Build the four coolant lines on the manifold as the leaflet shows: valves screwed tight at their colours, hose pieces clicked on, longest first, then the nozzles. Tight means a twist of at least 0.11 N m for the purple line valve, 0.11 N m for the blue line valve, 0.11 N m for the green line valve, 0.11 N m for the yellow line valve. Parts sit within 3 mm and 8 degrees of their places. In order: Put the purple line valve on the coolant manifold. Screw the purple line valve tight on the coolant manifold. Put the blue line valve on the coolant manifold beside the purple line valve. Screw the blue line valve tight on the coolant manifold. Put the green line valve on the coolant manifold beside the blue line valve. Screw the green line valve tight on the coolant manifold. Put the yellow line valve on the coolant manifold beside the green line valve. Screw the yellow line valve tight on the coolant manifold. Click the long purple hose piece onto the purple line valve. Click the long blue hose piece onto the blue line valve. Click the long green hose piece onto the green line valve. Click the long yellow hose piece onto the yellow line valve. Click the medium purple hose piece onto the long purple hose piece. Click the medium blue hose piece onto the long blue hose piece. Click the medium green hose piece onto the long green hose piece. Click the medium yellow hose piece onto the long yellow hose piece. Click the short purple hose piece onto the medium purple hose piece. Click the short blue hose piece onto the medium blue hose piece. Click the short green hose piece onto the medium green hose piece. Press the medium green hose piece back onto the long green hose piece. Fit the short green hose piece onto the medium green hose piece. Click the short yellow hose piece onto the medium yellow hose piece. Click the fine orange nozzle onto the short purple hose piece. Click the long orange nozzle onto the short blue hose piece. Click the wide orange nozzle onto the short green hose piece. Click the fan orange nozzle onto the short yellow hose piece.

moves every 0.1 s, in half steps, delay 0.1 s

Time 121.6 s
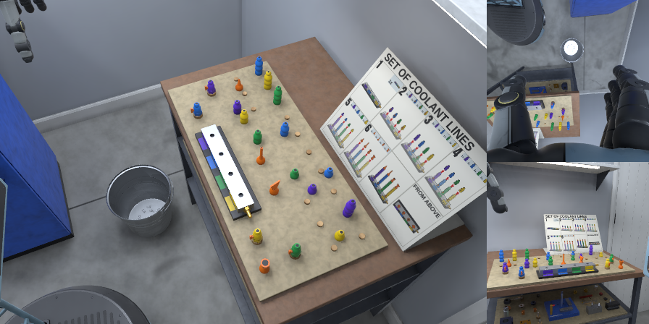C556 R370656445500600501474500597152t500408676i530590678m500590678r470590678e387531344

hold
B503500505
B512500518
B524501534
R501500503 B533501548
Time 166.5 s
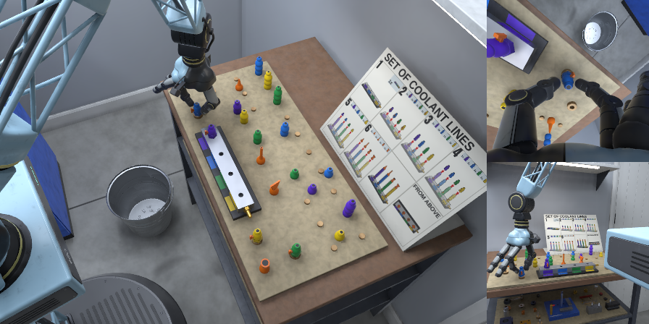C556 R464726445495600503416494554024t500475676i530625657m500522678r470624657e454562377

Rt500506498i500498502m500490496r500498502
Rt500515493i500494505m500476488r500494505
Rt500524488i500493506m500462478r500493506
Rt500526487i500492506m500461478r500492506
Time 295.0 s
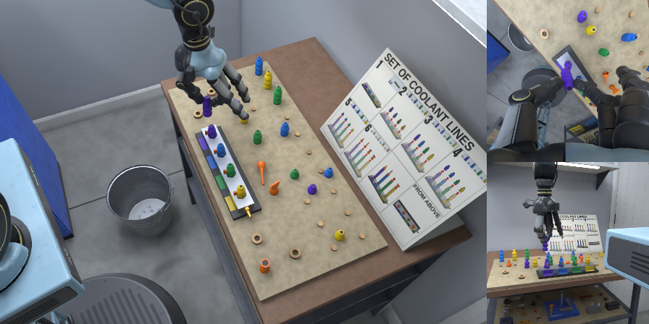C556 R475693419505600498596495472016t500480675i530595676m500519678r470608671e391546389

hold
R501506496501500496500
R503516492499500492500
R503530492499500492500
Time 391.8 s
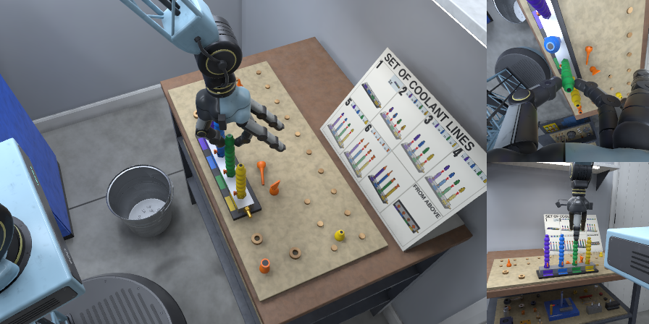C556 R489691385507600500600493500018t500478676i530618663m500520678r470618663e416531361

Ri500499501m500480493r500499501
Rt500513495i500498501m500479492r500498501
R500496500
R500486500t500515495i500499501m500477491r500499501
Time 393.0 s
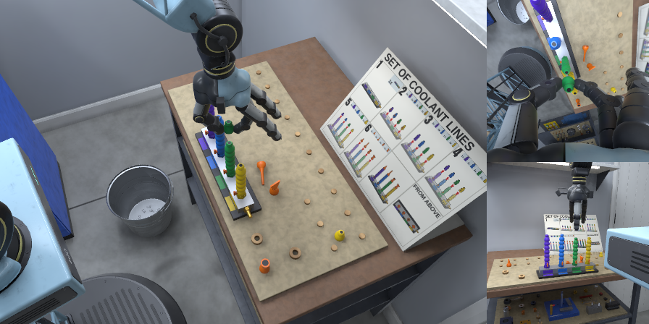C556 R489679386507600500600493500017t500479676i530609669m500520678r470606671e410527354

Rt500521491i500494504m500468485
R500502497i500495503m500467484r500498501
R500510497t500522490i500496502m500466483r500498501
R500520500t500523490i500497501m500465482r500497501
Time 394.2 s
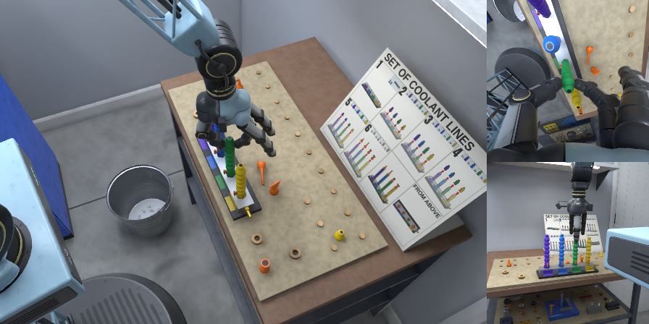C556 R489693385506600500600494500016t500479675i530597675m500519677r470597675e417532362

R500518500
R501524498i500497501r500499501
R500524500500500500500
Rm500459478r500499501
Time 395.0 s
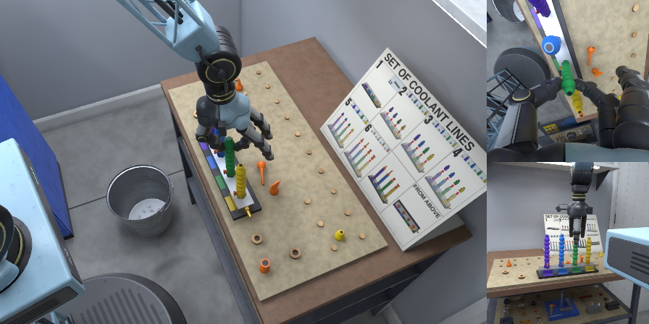C556 R489696385506600500600494500013t500481674i530594676m500517677r470595676e419534363

R500480500t500524489m500465480
Rt500522490m500467482
Rt500517493i500498501m500474487r500498501
Rt500511496i500496502m500482492r500496502
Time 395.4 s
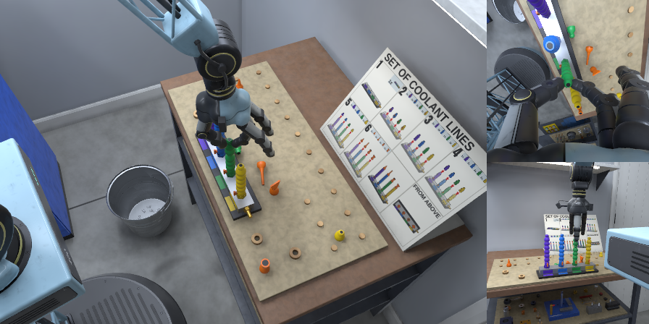C556 R490692385507600501600493500008t500483674i530594676m500514676r470594676e417532361

Rt500510497i500498501m500484494r500498501
hold
Ri500502499r500502499
hold
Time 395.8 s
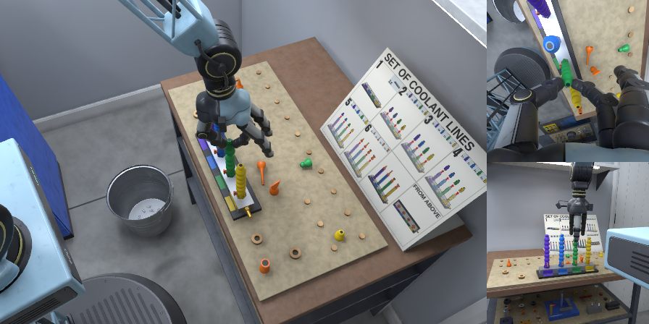C556 R489692385507600501600493500009t500482675i530592678m500515677r470592678e417532362

hold
R500498500
Rt500510496i500501499m500485493
R500498500
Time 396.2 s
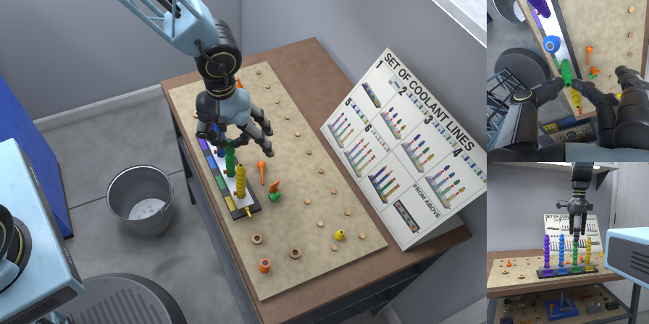C556 R489692385507600501600493500009t500482675i530593677m500515677r470594677e417532362

hold
hold
hold
hold
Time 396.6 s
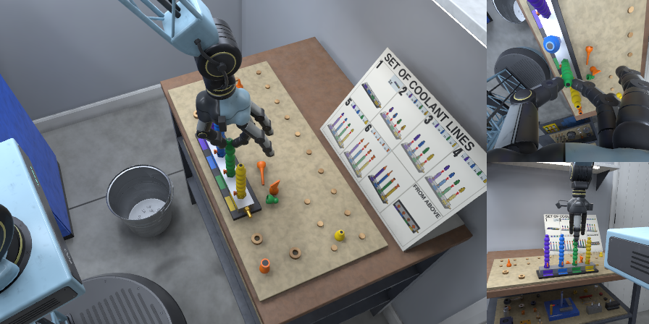C556 R489692385507600501600493500009t500482675i530594676m500515677r470594677e416532361

R500498500
hold
R500498500
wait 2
R500498500
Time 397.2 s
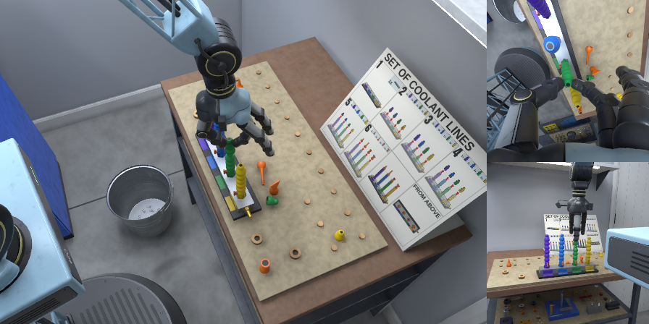C556 R489692385507600501600493500009t500482675i530594676m500515677r470594677e416532361

hold
R498498499
hold
hold
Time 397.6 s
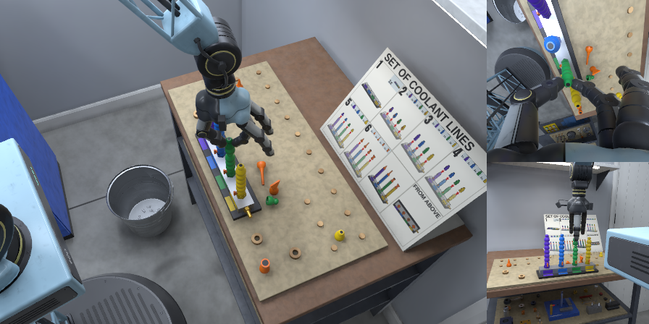C556 R489691385507600501600493500009t500482675i530594676m500515677r470594677e416532361

hold
R500488500
R500474500
R500462500
R501460498
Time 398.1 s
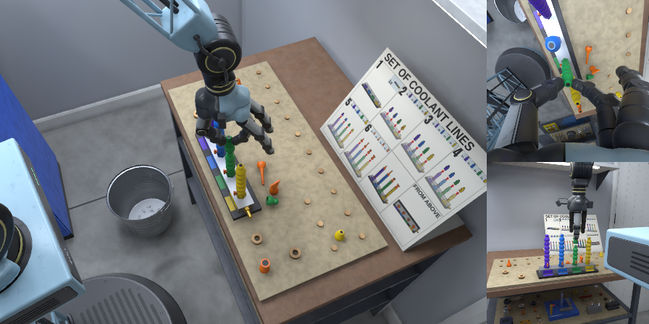C556 R489689385507600501600493500009t500482675i530594676m500515677r470594677e414530359

R500468500
R500478500
R500490500
hold
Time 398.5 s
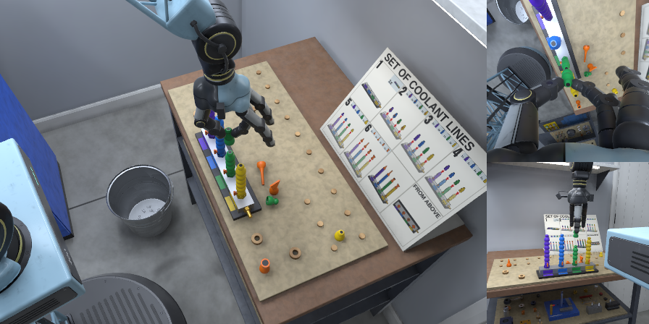C556 R489682385507600501600493500009t500482675i530594676m500515677r470594677e411528355

hold
hold
R501508498500500503500
R501518498
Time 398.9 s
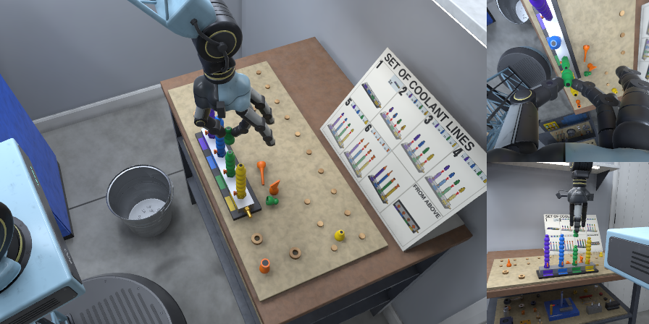C556 R489682385507600501600493500009t500482675i530594676m500515677r470594677e411527355

R504534498500500503500
R504544498500500503500
R503542500500500503500
R501534498m500485494
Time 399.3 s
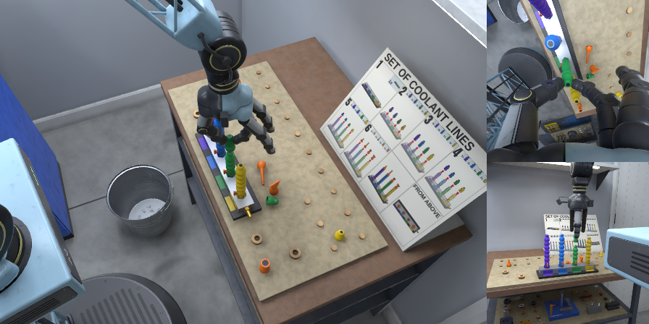C556 R490689385504600500600496500009t500482675i530594676m500515677r470594677e416530359

R498524499
R498520499
R500518500
R500516500
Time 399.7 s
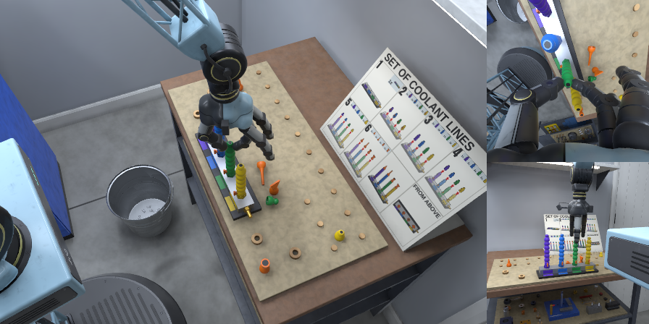C556 R490695385504600501600496500009t500482675i530594676m500515677r470594677e420533362

R500520500t500512495m500481492r500501499
R500524500t500515494m500476489
R500524500t500518492m500472486
Rt500521491m500469484
R500514500t500524489m500465481e503508512
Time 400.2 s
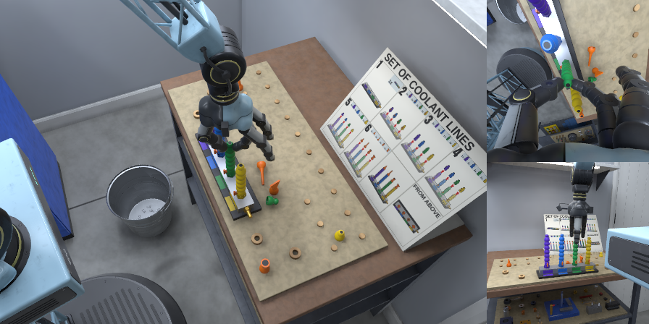C556 R490695385504600501600496500009t500482674i530594676m500515676r470594676e421534363

R500506500t500525488m500463479e497504508
R500498500e496500502
R501494498e496498499
R501492498t500523489m500466481r500499501
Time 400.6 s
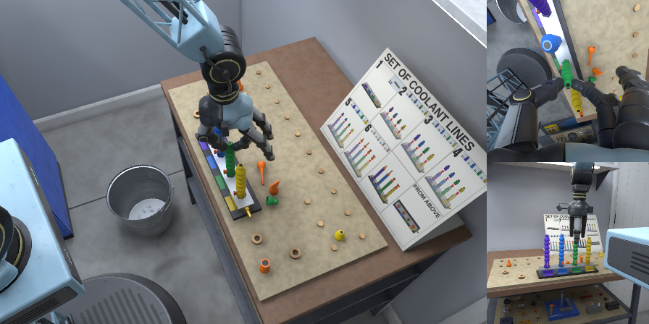C556 R490695385504600501600496500008t500482674i530594676m500514676r470595676e420534363

Rt500524489m500465481
Rt500525488m500464479
hold
Rt500520491m500472485
R500496500t500507497m500490496
Rt500499500m500501500
hold
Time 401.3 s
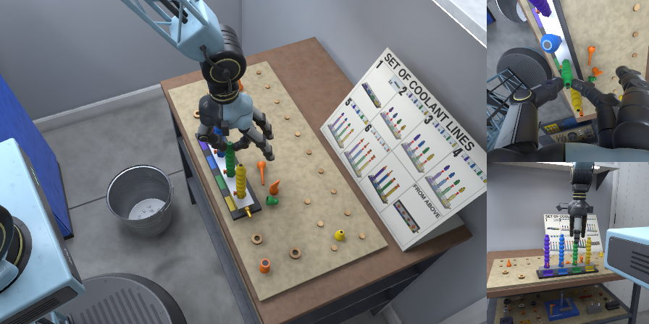C556 R490695385504600501600496500009t500482675i530594676m500514676r470594677e419533363

R501494498
R501486498t500500499m500500499
R503474500t500498500i500502499m500503500r500502499
R515458496500502500500t500493500i500511495m500509501r500512494
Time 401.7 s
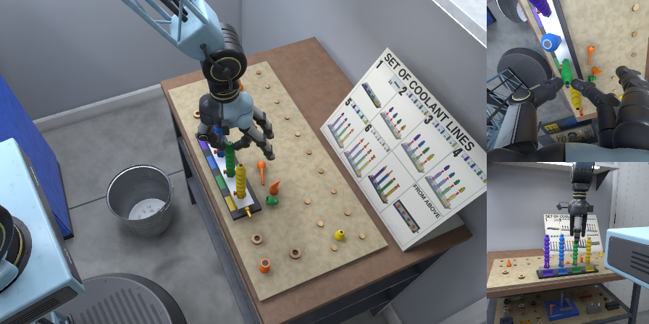C556 R490693384504600501600496500013t500479675i530594676m500516677r470594677e419533362

R533454492500506500500t500492500i500516491m500509501r500517491
R565484483500510500500t500494501i500521488m500507501r500519488
R588528478498514499500i500518488r500516489
R591568478498516499500i500513491r500513490
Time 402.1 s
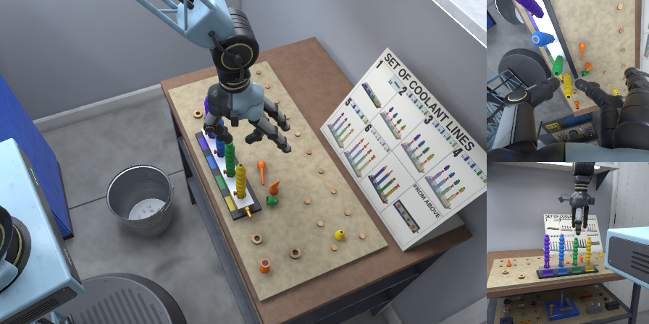C556 R500687382504600501600496494029t500472675i530615665m500525677r470612667e423534362

R576590481500514497500i500506495r500509493
R556596484500508497500i500504496r500506495
R540592490500506497500
R522580494m500501500
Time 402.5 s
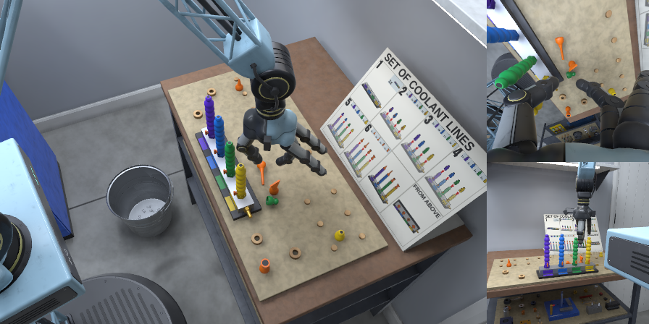C556 R514703378505600499599495486031t500471676i530623658m500526678r470623658e437545369

R511566496i500501499e540538517
R504548498
R502534501501502498500
R500516500
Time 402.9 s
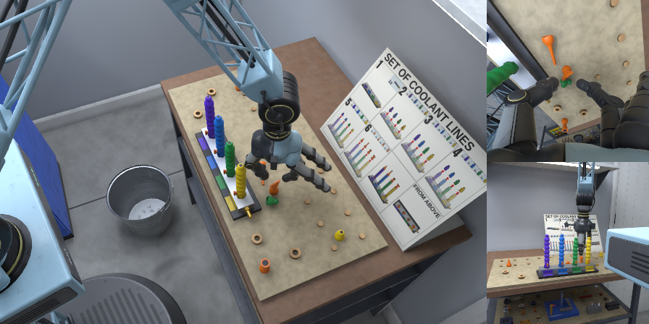C556 R518718377505600499599495485031t500471676i530624657m500526678r470624657e447554373

hold
hold
hold
R498510499
